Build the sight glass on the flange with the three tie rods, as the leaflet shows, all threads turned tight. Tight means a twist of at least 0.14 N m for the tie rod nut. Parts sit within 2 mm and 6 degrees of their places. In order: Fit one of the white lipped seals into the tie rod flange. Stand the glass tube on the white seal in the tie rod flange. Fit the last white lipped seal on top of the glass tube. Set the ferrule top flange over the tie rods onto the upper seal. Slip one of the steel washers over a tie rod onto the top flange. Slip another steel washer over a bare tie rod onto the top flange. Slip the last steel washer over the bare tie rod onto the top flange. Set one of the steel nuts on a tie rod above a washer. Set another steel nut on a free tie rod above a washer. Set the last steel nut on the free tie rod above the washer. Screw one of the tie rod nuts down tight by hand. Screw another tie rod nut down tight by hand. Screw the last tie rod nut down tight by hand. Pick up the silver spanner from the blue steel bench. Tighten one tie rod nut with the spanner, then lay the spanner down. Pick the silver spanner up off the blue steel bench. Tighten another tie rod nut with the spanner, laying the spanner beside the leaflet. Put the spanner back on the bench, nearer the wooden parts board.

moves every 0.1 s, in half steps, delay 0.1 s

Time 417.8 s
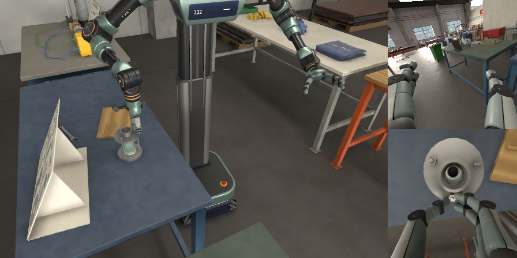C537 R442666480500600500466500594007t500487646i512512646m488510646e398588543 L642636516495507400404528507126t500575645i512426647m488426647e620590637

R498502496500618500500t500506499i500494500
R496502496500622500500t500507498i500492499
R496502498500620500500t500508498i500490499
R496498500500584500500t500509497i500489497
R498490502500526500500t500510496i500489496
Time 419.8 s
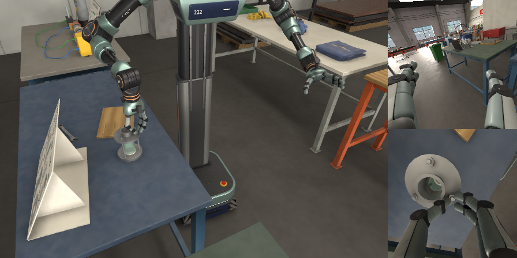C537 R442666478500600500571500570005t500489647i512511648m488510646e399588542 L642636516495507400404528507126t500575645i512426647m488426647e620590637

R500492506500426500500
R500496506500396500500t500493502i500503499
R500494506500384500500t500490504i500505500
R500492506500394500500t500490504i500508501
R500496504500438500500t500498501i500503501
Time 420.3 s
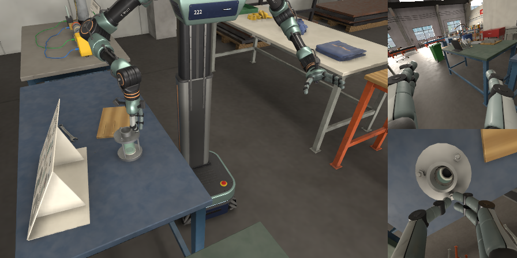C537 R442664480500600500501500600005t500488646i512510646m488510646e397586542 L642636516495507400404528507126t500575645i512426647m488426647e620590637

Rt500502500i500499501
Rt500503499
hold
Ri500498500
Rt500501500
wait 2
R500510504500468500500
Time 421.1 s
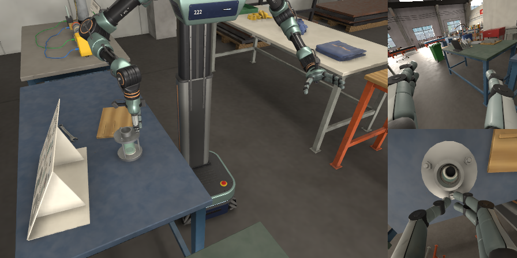C537 R442664480500600500484500599004t500489646i512510647m488510646e396585542 L642636516495507400404528507126t500575645i512426647m488426647e620590637

R500520504500448500500
R500514502500504500500
R498508498500576500500
R498504496500614500500t500502499i500497498
R496504496500622500500t500503499i500495498
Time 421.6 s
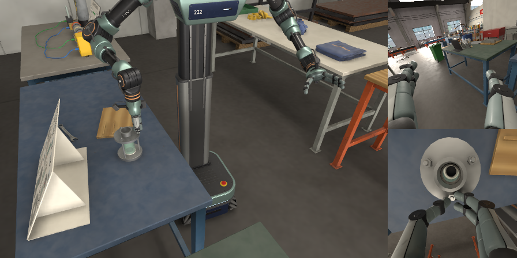C537 R443666480500600500488500599006t500488646i512511647m488510646e399589543 L642636516495507400404528507126t500575645i512426647m488426647e620590637

R494502496500618500500t500504498i500494497
R494500498500612500500t500505498i500493497
R496494500i500491497
R498488502500500500500
R500488504500442500500
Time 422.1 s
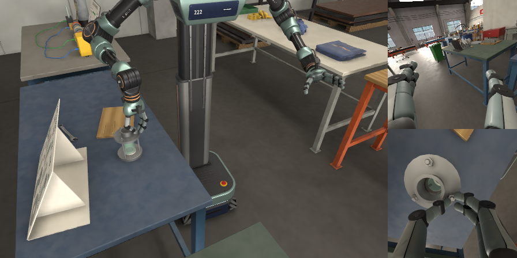C537 R442666478500600500571500571005t500488645i512511647m488510646e399589543 L642636516495507400404528507126t500575645i512426647m488426647e620590637

R502494506500406500500t500498501i500502501
R500498506500388500500i500504502
R498500506500382500500i500507503
R500506506500392500500i500503501
R500514506500414500500i500499499
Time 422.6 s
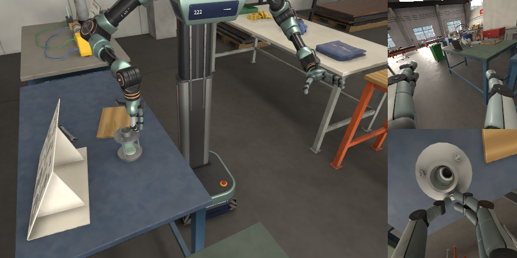C537 R442665480500600500498500600004t500489645i512511647m488510646e397586542 L642636516495507400404528507126t500575645i512426647m488426647e620590637

R500512502500484500500
R498506500500564500500t500501500i500496498
R498504498500608500500i500495498
R496504496500620500500t500504500i500493498
R496502496500624500500t500505499i500492497
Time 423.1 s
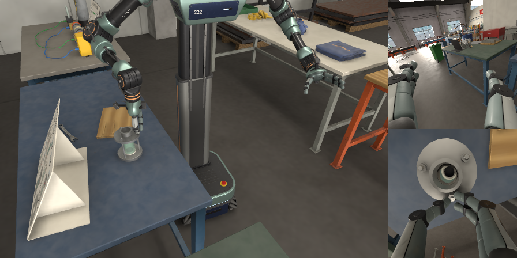C537 R443666480500600500504500600006t500488646i512511647m488510646e399589543 L642636516495507400404528507126t500575645i512426647m488426647e620590637

R494502498500618500500t500505499i500490497
R496496500500572500500t500506498i500489497
R498490502502512500500
R500488504500454500500
R500494506500412500500t500499500i500502500
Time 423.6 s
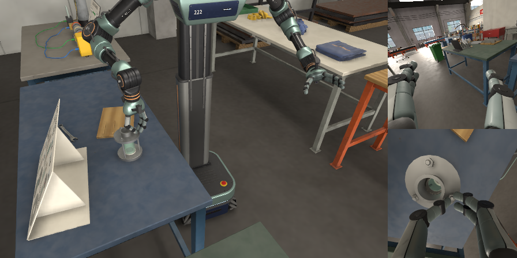C537 R442666479500600500571501571004t500489646i512510647m488510646e398588542 L642636516495507400404528507126t500575645i512426647m488426647e620590637

R500498506500388500500t500495500i500505499
R500500506500382500500t500492501i500507500
R500504506500390500500i500504500
R500512506500406500500t500500501i500500501
R500512504500466500500t500503500i500498500
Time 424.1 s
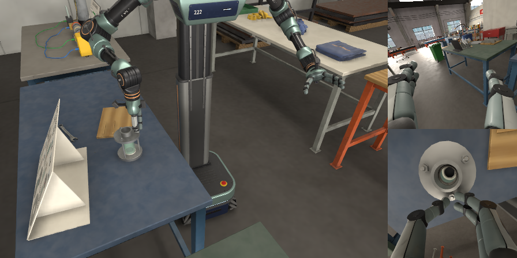C537 R442665480500600500483500599008t500486646i512512646m488510646e397587543 L642636515495507400404528507126t500575645i512426647m488426647e620590637

R500506498500550500500i500497500
R498504498500604500500t500505499i500496499
R496504496500620500500t500506499i500494499
R496502496500620500500t500507499i500492499
R494502498502618498500t500507498i500491498
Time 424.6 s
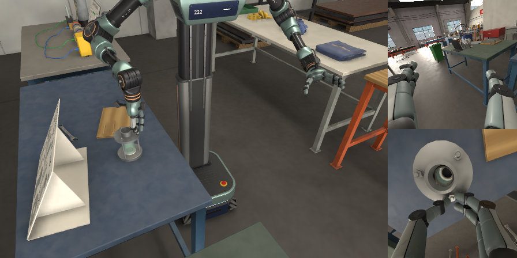C537 R443666479500600499512501599006t500488646i512512647m488510646e399589543 L642636516495507400404528507126t500575645i512426647m488426647e620590637

R496498500500586498500i500489497
R498492502500524500500t500507496i500488496
R500488504500464500500t500507495i500487495
R502492506500418500500i500488494
R500498506500394500500t500501498i500492494
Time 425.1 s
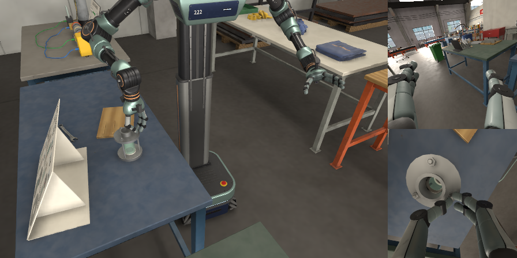C537 R442665479500600500562500578000t500493644i512507647m488510646e398587542 L642636516495507400404528507126t500575645i512426647m488426647e620590637

R498498504500382500500t500496502i500496496
R498502504500386500500t500492504i500500496
R498512504500402500500t500494504i500506501
R500514502500452500500t500496503i500510504
R500508500498534500500t500498502
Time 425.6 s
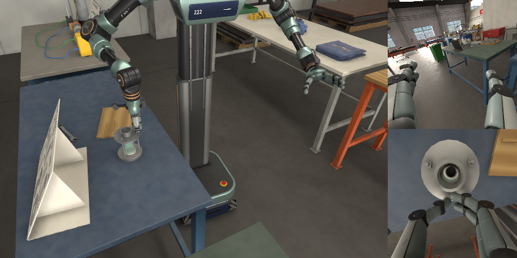C537 R442666480500600500470500595002t500488645i512505642m488510646e398587543 L642636516495507400404528507126t500575645i512426647m488426647e620590637

R500508496500594500500t500501500i500506505
R498510496500618498500t500503499i500505505
R498510494500624498500t500506498i500504505
R496508496500620498500t500507496
R496506496500596498500t500508495
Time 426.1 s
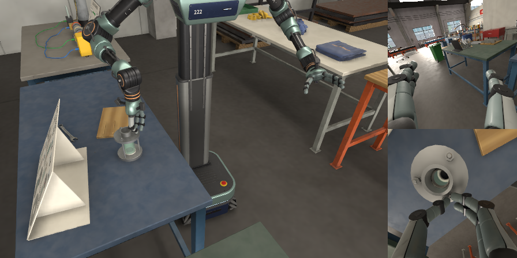C537 R442666479499600499539501592003t500488647i512505643m488510646e399588543 L642636516495507400404528507126t500575645i512426647m488426647e620590637

R500500498500538498500t500507495i500507505
R502494500500474498500t500504497i500510506
R504496502500426498500t500500501i500514506
R502498506500398500500t500496503i500517505
R501498510500386500500t500495503i500517504
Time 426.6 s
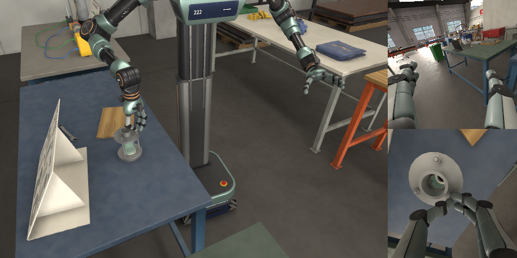C537 R442664479500600500558500581000t500495642i512508647m488510646e397586542 L642636516495507400404528507126t500575645i512426647m488426647e620590637

R499496510500396500500t500496502i500509501
R500496504500438500500i500494498
R500498502500478500500i500489497
Ri500489497
hold
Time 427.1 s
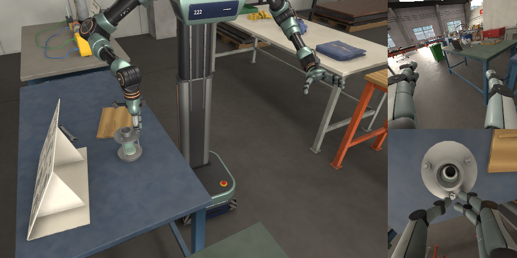C537 R442664480500600500484500599008t500490645i512519649m488510646e397586542 L642636516495507400404528507126t500575645i512426647m488426647e620590637

hold
R498510504500468500500
R498520504500448500500
R500514502500504500500
R500506498500576500500i500498500
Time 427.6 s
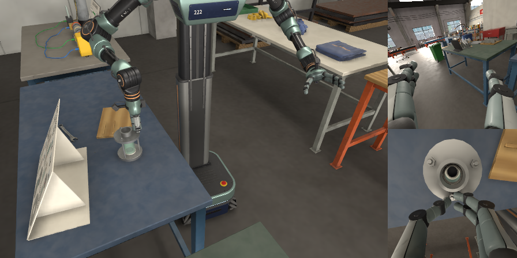C537 R442666480500600500465500594004t500489645i512511647m488510646e398588543 L642636516495507400404528507126t500575645i512426647m488426647e620590637

R498506496500612500500i500496499
R496506496500620500500t500502501i500494499
R494504496500618500500i500493498
R494500498500610500500t500504500i500492497
R496496500500562500500t500504499
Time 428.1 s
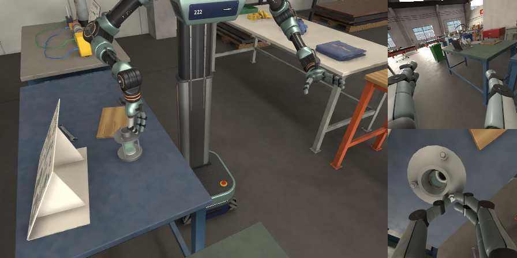C537 R442666479500600499550500586005t500488646i512511647m488510646e399589543 L642636516495507400404528507126t500575645i512426647m488426647e620590637

R498490502500498500500
R500490504500444500500
R500494506500406500500t500500498i500502500
R500498506500386500500t500497498i500504501
R499500508500380500500t500496499i500506502
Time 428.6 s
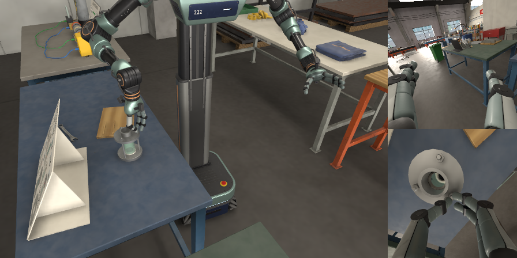C537 R442665479500600500541500591000t500491645i512508646m488510646e398587542 L642636516495507400404528507126t500575645i512426647m488426647e620590637

R500506506500394500500t500498500i500503501
R498512506500416500500t500500501i500499500
R500512502500484500500
R500506498500564500500t500502501
R500504496500610500500t500503501i500496499
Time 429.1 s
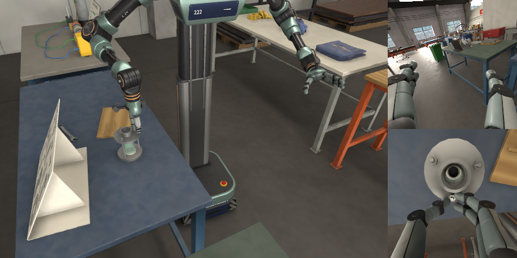C537 R442666480500600500467500594006t500488645i512511647m488510646e398588543 L642636516495507400404528507126t500575645i512426647m488426647e620590637

R498502496500622500500t500505501i500495499
R496502496500620500500i500494499
R494502498500616498500t500505499i500492498
R496498500500572498500i500490497
R498490502502512500500t500504496i500489495
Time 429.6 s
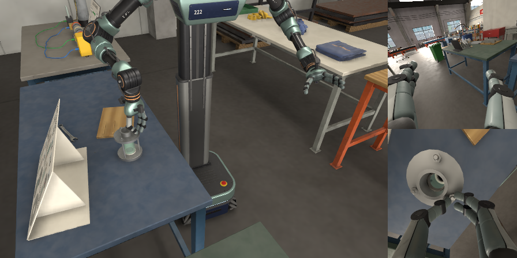C537 R442666478500600499564501577004t500489647i512511648m488510646e399589543 L642636516495507400404528507126t500575645i512426647m488426647e620590637

R500490504502452500500t500504495i500488494
R502494506500412500500t500502494
R502496506498390500500t500498497i500493495
R500494506500384500500t500496501i500500499
R498494504500412500500t500497504i500505502
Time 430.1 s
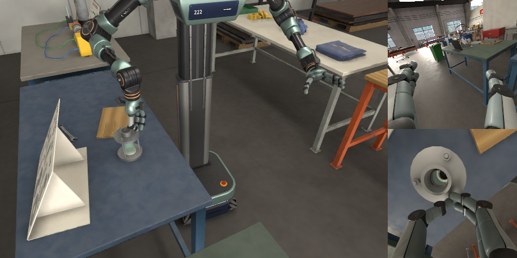C537 R442665480500600500524500597000t500493641i512504644m488510646e397587542 L642636516495507400404528507126t500575645i512426647m488426647e620590637

R498496502500456500500t500498504i500509504
Ri500506503
Ri500502501
hold
hold
R500510504500468500500
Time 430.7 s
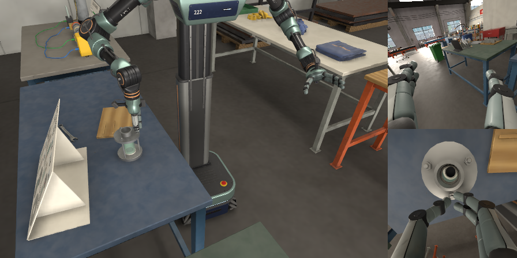C537 R442664480500600500484500599004t500489645i512510647m488510646e396585542 L642636516495507400404528507126t500575645i512426647m488426647e620590637

R502520504500448500500
R502516502500502500500
R500506498500576500500
R498504496500614500500i500497500
R498502496500622500500t500502500i500495499
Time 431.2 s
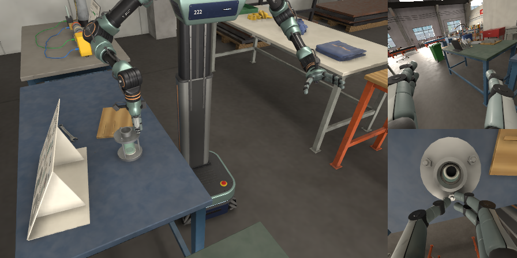C537 R443666480500600500488500599005t500489645i512512647m488510646e399589543 L642636516495507400404528507126t500575645i512426647m488426647e620590637

R496502496500620500500i500493499
R494500498500610500500t500503500i500492498
R494494500t500504500i500491498
R494490504500502500500
R496490506500444500500
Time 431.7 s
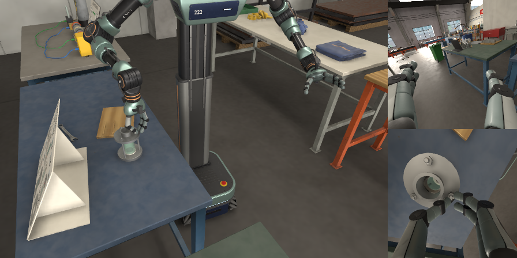C537 R443666478500600500571500570004t500489646i512510647m488510646e399589543 L642636516495507400404528507126t500575645i512426647m488426647e620590637

R497496508500406500500t500498499i500504499
R499498508500388500500t500495499i500506499
R500500506500382500500t500493498i500507498
R500506506500394500500t500496499i500503500
R498514506500414500500t500500501i500499500
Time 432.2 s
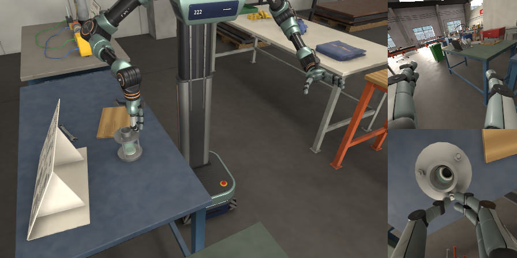C537 R442665480500600500498500600006t500488645i512512646m488510646e397587542 L642636516495507400404528507126t500575645i512426647m488426647e620590637

R500512502500484500500t500503501i500497501
R500504498500564500500t500504501
R498502496500610500500t500505501i500495501
R498502496500622500500t500506500i500493500
R496502496500620500500t500507500i500491499
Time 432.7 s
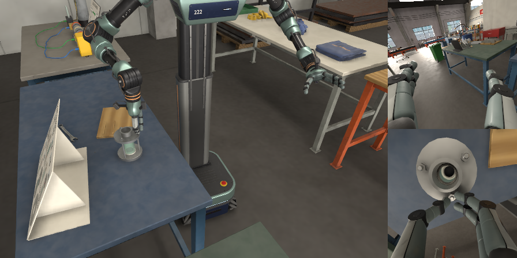C537 R443666479500600500506500600005t500488646i512512647m488510646e399589543 L642636516495507400404528507126t500575645i512426647m488426647e620590637

R494502498500618500500i500491498
R494498500500574500500t500506498i500490497
R496492502502512500500t500506496i500489495
R498490506502452500500t500505494i500489494
R500494506500412500500t500498499i500501499
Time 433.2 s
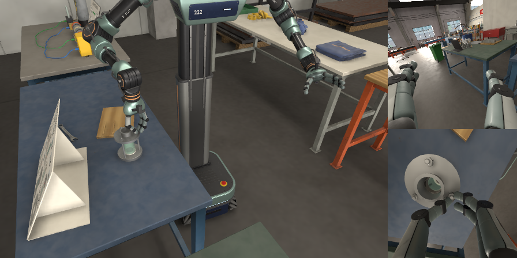C537 R442665478500600500569500572001t500491646i512509648m488510646e399588542 L642636515495507400404528507126t500575645i512426647m488426647e620590637

R499496508500392500500t500493501i500504499
R498494506500382500500t500494503i500507500
R498494506500412500500t500498501i500503500
R500496504500458500500i500500501
R500498502500490500500
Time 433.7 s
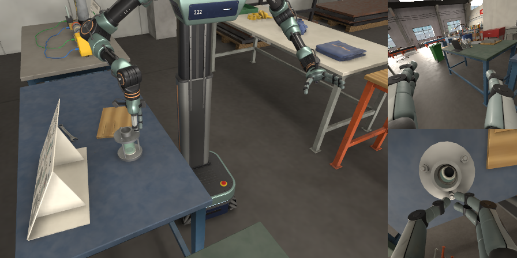C537 R442664480500600500488500599006t500488646i512512646m488510646e397586542 L642636516495507400404528507126t500575645i512426647m488426647e620590637

Rt500501500i500498500
hold
hold
R500484500
R500470502
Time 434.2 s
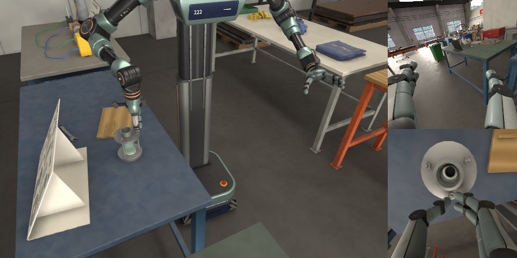C537 R442664480500600500484500599004t500489646i512510646m488510646e397586542 L642636516495507400404528507126t500575645i512426647m488426647e620590637

R500476502
hold
R500498502
hold
B499500499
B492496494
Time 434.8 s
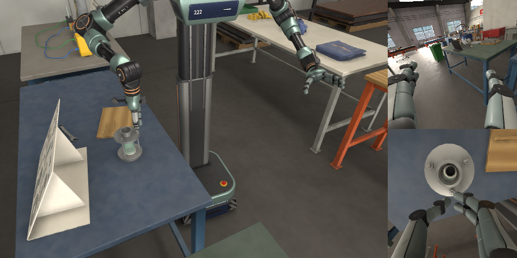C537 R443660480500600500484500599004t500489646i512510646m488510646e394581539 L642636516495507400404528507126t500575645i512426647m488426647e620590637

B478490486
B463484477
B455481472
B452480470
R493498508498500498500 B458482473
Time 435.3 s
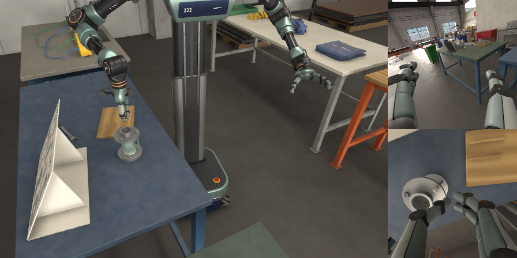C537 R423660498499600500491500600004t500489646i512510646m488510646e380580557 L624636519488507401405528513126t500575645i512426647m488426647e613590641

B469487480
B486494491
hold
R513500485
hold
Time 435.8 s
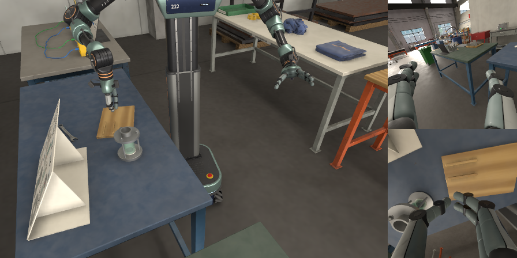C537 R410660511500600499496501600004t500489646i512510646m488510646e369581576 L613636523484507402406528518126t500575645i512426647m488426647e605591645

hold
hold
hold
hold
hold
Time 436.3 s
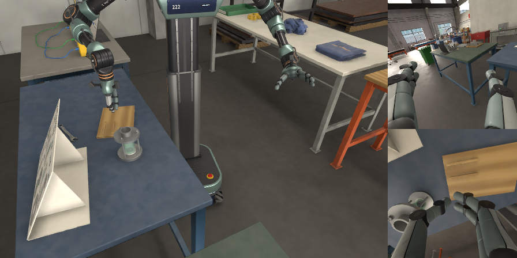C537 R410660511500600500496500600004t500489646i512510646m488510646e369580575 L612636523483507402406529518126t500575645i512426647m488426647e605590645

hold
R475518490502512500500t500492501i500509501m500510501
R441538484504524498500t500480495i500523487m500524487
R417552480504532496500t500481488i500521484m500521484
R405556481502536498500t500485484
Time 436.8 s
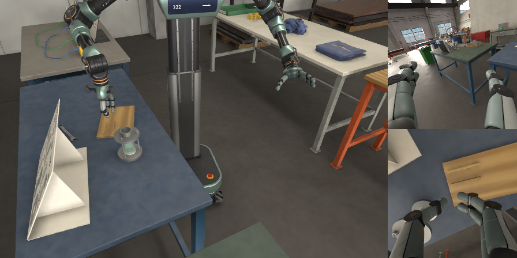C537 R403665508501600502507498600026t500478644i512521641m488521641e369581575 L613636522484507402406528518126t500575645i512426647m488426647e605590645

R395558485502540498500t500495488i500501493m500500493
R388556490502544500500t500500494i500493498m500493498
R384552500500546502500i500495500m500495500
R383548508498544502500t500502499i500495500m500495500
R382542518496544504500t500505500i500496500m500496500
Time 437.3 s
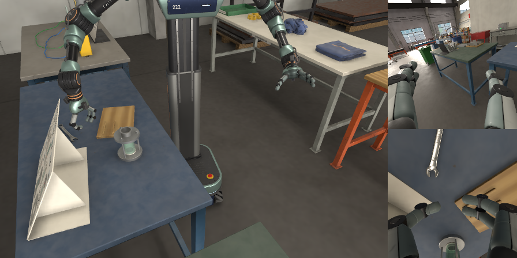C537 R373681505503600503545496589036t500471629i512524631m488524631e371583573 L613636522484507402406528518126t500575645i512426647m488426647e605590645

R386540522496542506500t500506499i500499499m500499499
R406544522498534506500t500511497i500495498m500495498
R443544516498522506500t500501500i500499500m500499500
R475534510498510504500t500504498i500494498m500494498
R494520504t500498502i500501501m500501501
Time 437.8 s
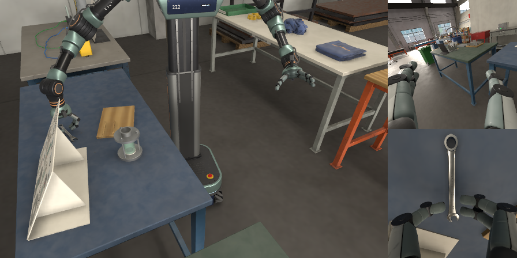C537 R350693510501600500570499572024t500479628i512520630m488520630e375588570 L613636522484507402406528518126t500575645i512426647m488426647e605590645

R500510502500500502500
R502504502
hold
hold
hold
R500504502
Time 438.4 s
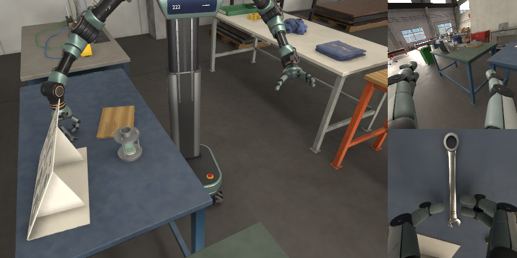C537 R350695510500600500570500572026t500478630i512521630m488521630e377590569 L613636522484507402406528518126t500575645i512426647m488426647e605590645

R500510504
R502512502
R502512502500502500500
R500510502
R500508502
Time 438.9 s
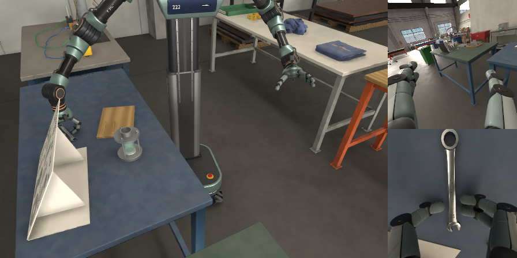C537 R350698510500600500570500571026t500478630i512521630m488521630e379592568 L613636522484507402406528518126t500575645i512426647m488426647e605590645

R500504502
hold
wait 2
Rt500505500i500495500m500496500
hold
Rm500496500
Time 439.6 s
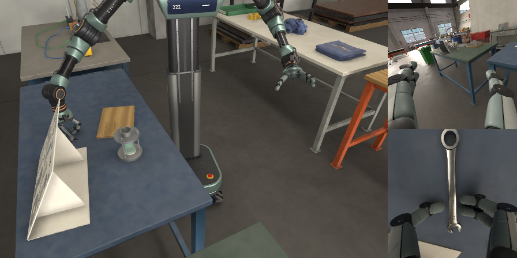C537 R350698510500600500570500571025t500479629i512520630m488520630e380593567 L613636522484507402406528518126t500575645i512426647m488426647e605590645

Rt500503501i500496501m500496501
Ri500496501m500496501
Rt500502501i500496501m500496501
Rt500503500i500495500m500495500
Rt500504500i500495500m500495500
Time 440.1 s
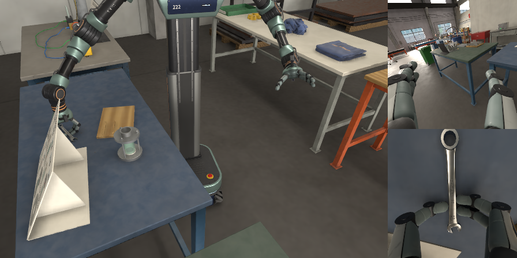C537 R350698510500600500570500571013t500484630i512514631m488514631e379593567 L613636522484507402406528518126t500575645i512426647m488426647e605590645

Rt500499500i500500499m500495500
R500504502t500502498i500498499m500498499
R500500502
R500494502t500504498i500497499
R500488502m500498499
R498482500t500503499
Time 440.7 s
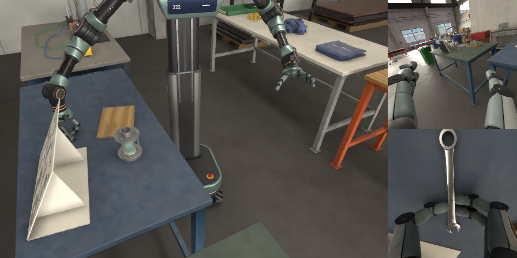C537 R350698510500600500570500571009t500485629i512511630m488511630e379593568 L613636522484507402406528518126t500575645i512426647m488426647e605590645

R504474498500498500500t500503499i500497499m500497499
R514464497500496498500t500504499i500496499
R539458491502494494500t500504498i500496498m500496498
R573460483505488490500t500505498i500495498m500495498
R600460475507482490500t500506497i500494497
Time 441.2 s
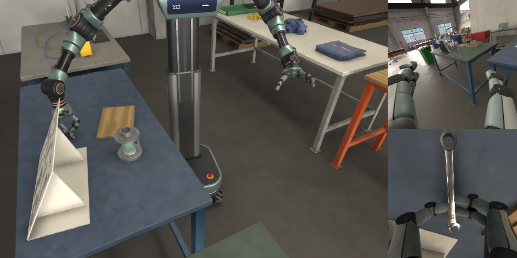C537 R354691509501600501569498573008t500486629i512511631m488511631e374588570 L613636522484507402406528518126t500575645i512426647m488426647e605590645

R612456476509478491500
R614450474509476493500t500507496m500494497
R610450471506478494500
R609448463504478496500t500508495i500493496m500493496
R603442455504480500500
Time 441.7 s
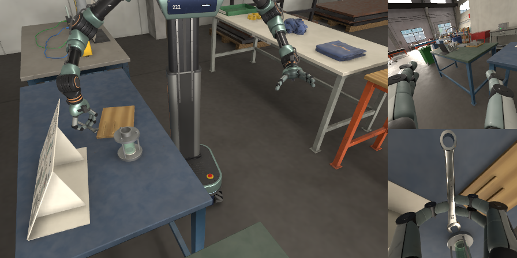C537 R382679502507599508553489584008t500486630i512511631m488511631e375589570 L613636522484507402406528518126t500575645i512426647m488426647e605590645

R585448458502484502500
R566464468500490502500t500509494i500491495m500492495
R541484485500494502500
R521498493t500510494m500491495
R508502501
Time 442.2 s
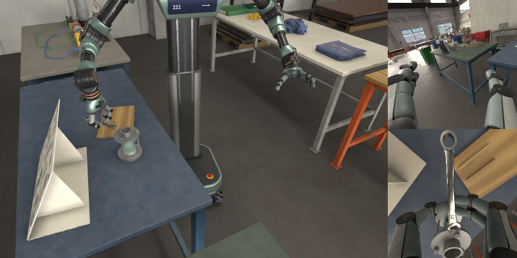C537 R403669492505599511542489590008t500486629i512511631m488511631e386598564 L613636522484507402406528518126t500575645i512426647m488426647e605590645

R504502502t500511493i500490494m500490494
hold
hold
Rt500513492i500489493m500489493
hold
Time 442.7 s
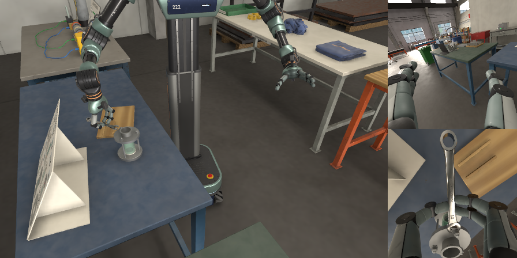C537 R404669492505599510541489590008t500486629i512511631m488511631e387600563 L613636522484507402406528518126t500575645i512426647m488426647e605590645

Ri500488493m500488493
hold
Rt500514491i500487492m500487492
R502498500
R504500498500496502500t500515490i500486491
R506500496502494502500
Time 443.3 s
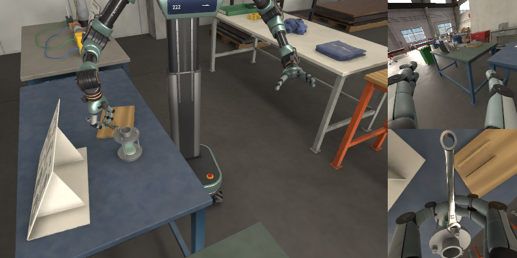C537 R404669492505599510542489590008t500486630i512511631m488511631e387600563 L613636522484507402406528518126t500575645i512426647m488426647e605590645

R508500497502496502500t500516489m500486491
R508498499
R506498500500498500500t500517489i500485490m500485491
R504498502
Rt500518488i500484489m500484490
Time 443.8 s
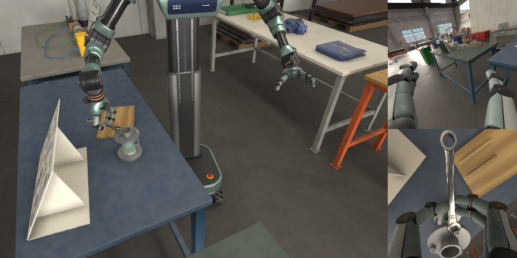C537 R406670491503599512539488591008t500486630i512511631m488511631e390602562 L613636522484507402406528518126t500575645i512426647m488426647e605590645

hold
hold
Rt500519487i500483489m500483489
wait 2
R502498502
hold
R504496500
